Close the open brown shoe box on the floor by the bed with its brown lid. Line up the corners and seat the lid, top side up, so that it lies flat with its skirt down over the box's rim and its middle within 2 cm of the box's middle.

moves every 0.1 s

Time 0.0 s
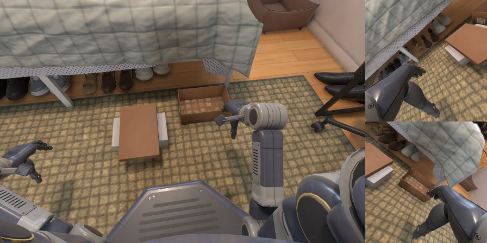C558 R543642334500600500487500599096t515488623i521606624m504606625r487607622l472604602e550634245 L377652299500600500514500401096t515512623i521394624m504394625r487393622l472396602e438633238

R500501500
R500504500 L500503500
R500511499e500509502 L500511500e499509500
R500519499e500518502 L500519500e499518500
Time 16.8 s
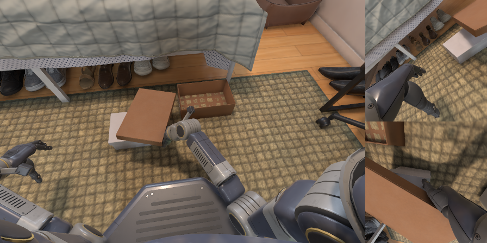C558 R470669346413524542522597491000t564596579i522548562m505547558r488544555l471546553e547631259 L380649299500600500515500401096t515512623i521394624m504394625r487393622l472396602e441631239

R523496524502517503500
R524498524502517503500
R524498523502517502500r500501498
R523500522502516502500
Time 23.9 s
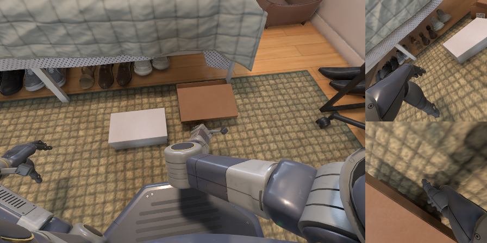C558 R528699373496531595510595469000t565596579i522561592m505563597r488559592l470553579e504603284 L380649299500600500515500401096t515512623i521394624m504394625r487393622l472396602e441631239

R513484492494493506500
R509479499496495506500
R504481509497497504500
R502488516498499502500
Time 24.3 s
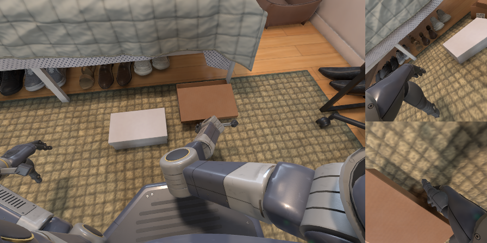C558 R531690374488537592506593464000t565596579i522561592m505563597r488559592l470553579e502605280 L380649299500600500515500401096t515512623i521394624m504394625r487393622l472396602e441631239

R499494520499500501500
R498498521
R498497521
R498496519
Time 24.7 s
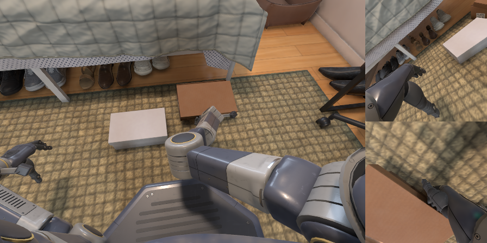C558 R530689383488537592505593463000t565596579i522561592m505563597r488559592l470553579e505601289 L380649299500600500515500401096t515512623i521394624m504394625r487393622l472396602e441631239

R498497517
R498497515
R498497513
R498498511
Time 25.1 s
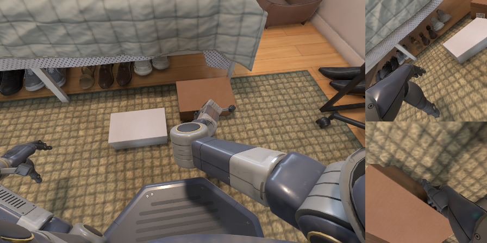C558 R529687389488537592505593463000t565596579i522561592m505563597r488559592l470553579e507598294 L380649299500600500515500401096t515512623i521394624m504394625r487393622l472396602e441631239

R499499510
R499499508
R499500506
R499500504
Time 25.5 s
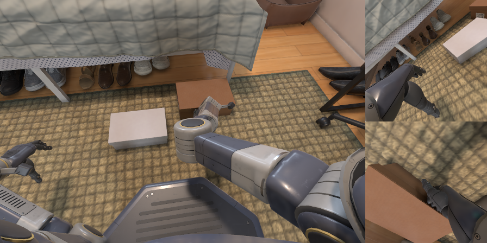C558 R528687392488538592505593463000t565596579i522561592m505564597r488559592l470553579e509598297 L380649299500600500515500401096t515512623i521394624m504394625r487393622l472396602e441631239

hold
hold
R501501501m500499501
hold
hold
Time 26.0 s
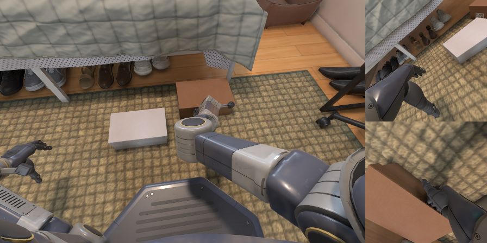C558 R528686393488537592505593463000t565596579i522561592m505563598r488559592l470553579e509598298 L380649299500600500515500401096t515512623i521394624m504394625r487393622l472396602e441631239

hold
R501499495i500505505m500506505r500505505l500504505
R501497489i500508507m500510507r499508507l500506505
R501491483m500509506l500505505
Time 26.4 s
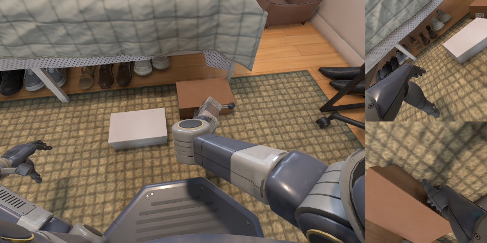C558 R529686390488537592505593463000t565596579i522565597m505568602r488563596l470557583e507597296 L380649299500600500515500401096t515512623i521394624m504394625r487393622l472396602e441631239

R503484479r500504504l500503503
R503477480
R502472484r500501501
R501469487
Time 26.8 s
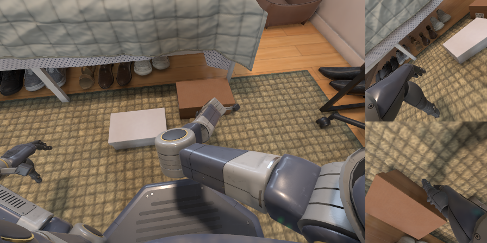C558 R530676382488537592505593463000t565596579i522569599m505572605r488567600l470559586e498594287 L380649299500600500515500401096t515512623i521394624m504394625r487393622l472396602e441631239

R502469489
R502470491
R501473493
R501481495
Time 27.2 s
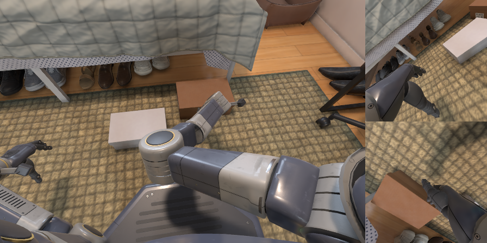C558 R530662378488538592505593463000t565596579i522569599m505572605r487567600l470559586e492588283 L380649299500600500515500401096t515512623i521394624m504394625r487393622l472396602e441631239

R501489497
R500495498
hold
hold
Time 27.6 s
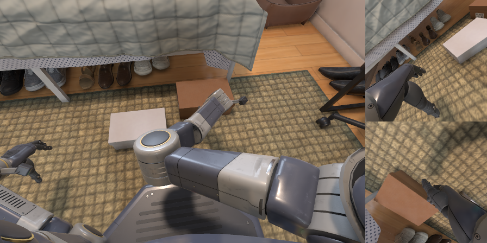C558 R530659377488537592505593463000t565596579i522569599m505572605r487567600l470559586e491586282 L380649299500600500515500401096t515512623i521394624m504394625r487393622l472396602e441631239

hold
hold
hold
R501500500
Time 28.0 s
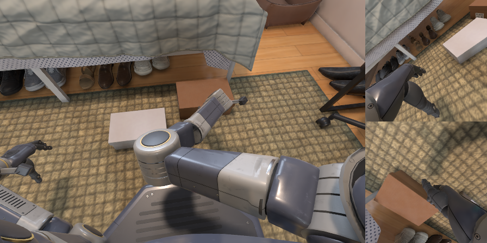C558 R530659377488537592505593463000t565596579i522569599m505572605r487567600l470559586e491586282 L380649299500600500515500401096t515512623i521394624m504394625r487393622l472396602e441631239

hold
hold
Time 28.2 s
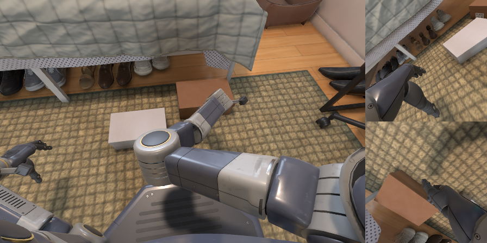C558 R531659377488537592505593463000t565596579i522569599m505572605r487567600l470559586e491586282 L380649299500600500515500401096t515512623i521394624m504394625r487393622l472396602e441631239

R501501500
hold
hold
hold
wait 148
done
